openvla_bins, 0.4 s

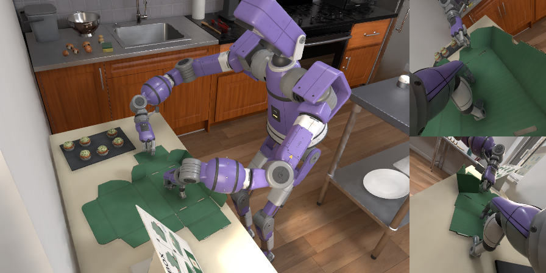R -236 72 1410, 2 90 43, 35 39 -85, 30, tips 15 15 107, 16 77 108, 6 43 74, -10 40 66. L -111 212 1243, -7 80 60, 63 50 -60, 29, tips 15 -16 107, 16 -77 108, 6 -43 74, -10 -41 66. Base. Camera 1772, 5 -80 -60

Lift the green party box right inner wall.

130 115 115 78 137 112 73 129 129 127 128 128 128 128 128 128 128 128 128 128 128 128 128 128 128 78 128 128 129 128 128 128 128 128 128 128 128 128 128 128 128
